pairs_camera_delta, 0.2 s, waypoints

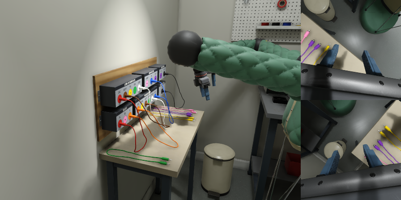R 389 -99 1434, 13 99 7, -86 14 -49, 59. L 317 -21 1265, 27 91 32, 12 30 -95, 59. Base. Camera 1321, 1 -95 -30

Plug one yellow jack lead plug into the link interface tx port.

R: position x=+4 y=+34 z=+36 rotation rx=+2.0 ry=-17.8 rz=-4.5 grip=+4 | L: position x=+5 y=+40 z=+42 rotation rx=+0.1 ry=+12.1 rz=+6.4 grip=+4 | base forward=+0 left=+0 turn_left=+0.0
